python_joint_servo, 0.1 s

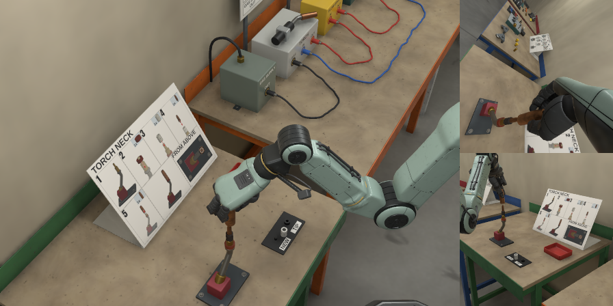R joints -32 17 122 1 -96 -32, 548 296 305, 31 -16 -94, 53 85 3, 18, tips 19 38 149, 31 75 151, 8 73 149, -14 52 67. Torso joints 774. Camera 100 1042 1434, 35 -59 -73, -87 -50 -2
arm.servo_j([-0.563, 0.301, 2.122, 0.019, -1.671, -0.555])
arm.gripper.move(0.018)
arm.move_thumb(0.019, 0.038, 0.149)
arm.move_index(0.031, 0.075, 0.151)
arm.move_middle(0.008, 0.073, 0.149)
arm.move_ring(-0.014, 0.052, 0.067)
torso.move(0.774)

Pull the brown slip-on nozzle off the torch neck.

arm.servo_j([-0.591, 0.272, 2.175, -0.001, -1.698, -0.536])
arm.gripper.move(0.003)
arm.move_thumb(0.021, 0.055, 0.144)
arm.move_index(0.029, 0.063, 0.147)
arm.move_middle(0.008, 0.068, 0.147)
